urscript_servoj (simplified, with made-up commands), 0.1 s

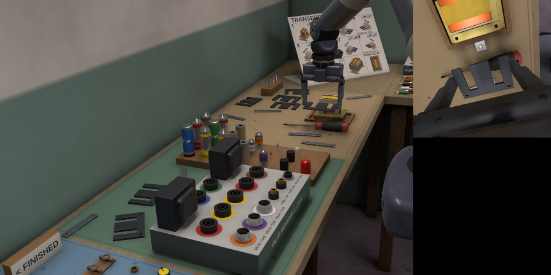R joints 48 53 71 1 57 41, 420 -398 884, 1 0 -100, -100 -1 -1, 95. Torso joints 516. Base. Camera 91 951 1329, 45 -82 -37, -89 -46 -7
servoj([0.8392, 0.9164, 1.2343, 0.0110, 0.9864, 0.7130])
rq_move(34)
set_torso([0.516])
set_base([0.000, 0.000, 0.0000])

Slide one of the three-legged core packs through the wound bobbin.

servoj([0.8664, 0.9387, 1.2067, 0.0111, 0.9928, 0.6945])
rq_move(56)
set_base([0.000, 0.000, 0.0004])
